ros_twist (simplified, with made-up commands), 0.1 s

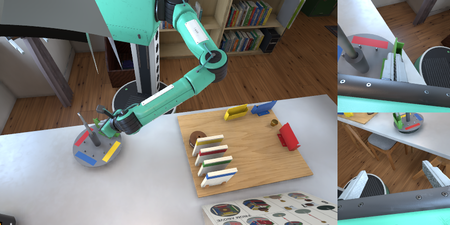R 382 -367 257, 34 79 -51, 91 -41 -4, 110. L 626 62 109, -17 -77 -62, -98 21 0, 2. Base. Camera 981 427 790, -58 -12 -80, -25 97 3

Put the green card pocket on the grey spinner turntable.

right_twist: {linear: {x: 0.000, y: 0.000, z: 0.000}, angular: {x: 0.00, y: 0.00, z: 0.00}}
right_gripper: {position: 0.110}
left_twist: {linear: {x: 0.000, y: 0.000, z: 0.000}, angular: {x: 0.00, y: 0.00, z: 0.00}}
left_gripper: {position: 0.018}
cmd_vel: {linear: {x: 0.000, y: 0.000}, angular: {z: 0.00}}
